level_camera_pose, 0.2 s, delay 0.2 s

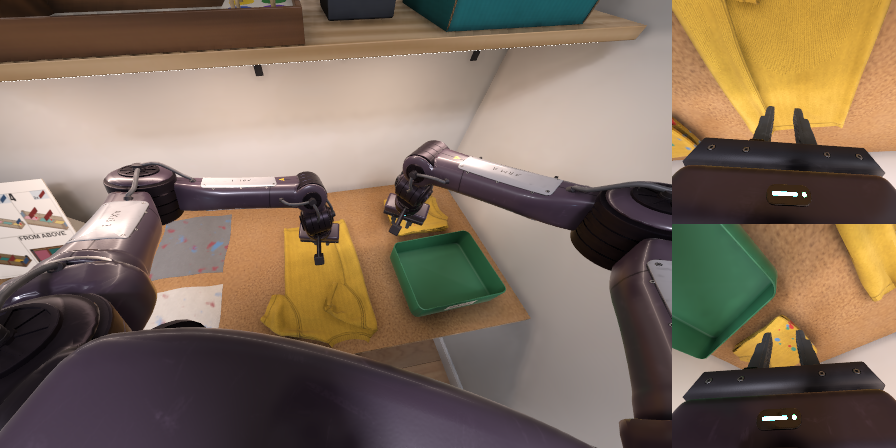R 204 570 419, 12 96 24, -91 1 42, 34. L -47 627 382, 0 96 28, -100 -1 4, 27. Base. Camera 711, 0 81 59, 100 0 0
R551642355512596524409501542034 L488657345500596528400499504027 B500500500

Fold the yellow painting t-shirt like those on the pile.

R550644365515596525413500549034 L489653339505597523404499527032
